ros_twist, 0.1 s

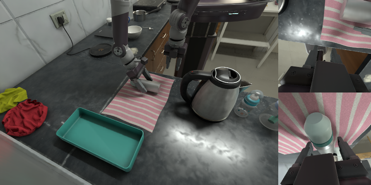R 421 -313 30, 13 53 -84, -97 23 0, 76. L 333 -187 88, 0 0 -100, -25 -97 0, 40. Base. Camera 906 -234 508, -66 -17 -74, -17 98 -7

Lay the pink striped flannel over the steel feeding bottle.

right_twist: {linear: {x: -0.021, y: -0.040, z: 0.121}, angular: {x: -0.16, y: -0.11, z: 0.44}}
right_gripper: {position: 0.076}
left_twist: {linear: {x: 0.000, y: 0.000, z: 0.000}, angular: {x: 0.00, y: 0.00, z: 0.00}}
left_gripper: {position: 0.040}
cmd_vel: {linear: {x: 0.000, y: 0.000}, angular: {z: 0.00}}
